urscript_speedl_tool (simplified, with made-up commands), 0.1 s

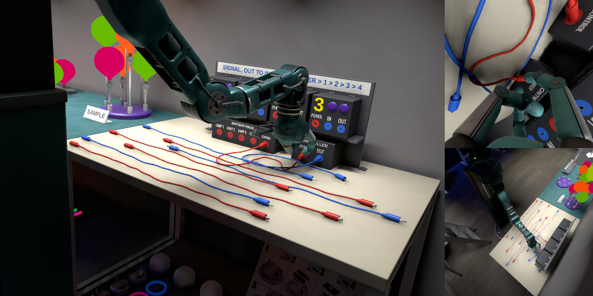R 246 325 1063, 39 75 53, 44 -66 61, 30, tips 0 30 106, 17 10 152, -17 10 152. Base. Camera 367, 2 29 96, 100 -8 0

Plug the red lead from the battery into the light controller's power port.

speedl(in_tool([-0.001, -0.016, 0.045, 0.00, 0.00, 0.00]), a=5)
rq_move(203)
set_thumb([0.000, 0.000, 0.000])
set_index([0.000, 0.000, 0.000])
set_middle([0.000, 0.000, 0.000])
set_base([0.000, 0.000, 0.00])
